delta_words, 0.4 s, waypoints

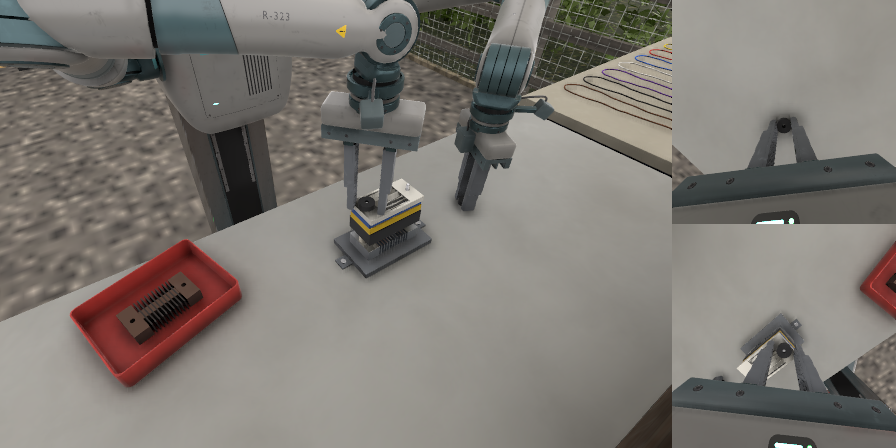R 45 390 450, -1 100 0, -96 0 27, 37. L 256 496 579, 0 100 0, 13 0 -99, 25. Base. Camera 512, -1 70 72, 100 1 0

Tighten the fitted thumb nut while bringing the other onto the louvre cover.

R right 0 tipaway 1 ccw 61 L left 1 up 1 cw 1 close 12 B500500500
